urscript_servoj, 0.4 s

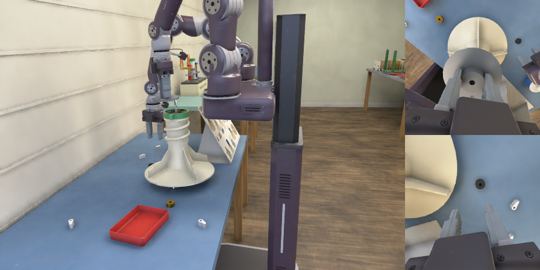R joints -17 47 23 94 0 14 -69, 430 -75 145, 2 1 -100, 100 -6 2, 42. L joints -23 -5 24 125 1 37 61, 295 88 369, -2 -1 -100, 63 -78 -1, 37. Torso joints 768. Base. Camera -159 1135 548, 28 -92 -29, -96 -28 -4
servoj([-0.2996, 0.8195, 0.4093, 1.6461, -0.0052, 0.2432, -1.2057]) # right
rq_move(141) # right
servoj([-0.3956, -0.0911, 0.4161, 2.1775, 0.0181, 0.6514, 1.0614]) # left
rq_move(156) # left
set_torso([0.768])
set_base([0.000, 0.000, 0.0000])

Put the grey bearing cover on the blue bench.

servoj([-0.3025, 0.5692, 0.4220, 1.8163, -0.0076, 0.3259, -0.3944]) # right
servoj([-0.0859, 0.0796, 0.5488, 2.1450, 0.0040, 0.3791, 0.7068]) # left
rq_move(182) # left
set_torso([0.770])
set_base([0.000, 0.000, 0.0001])
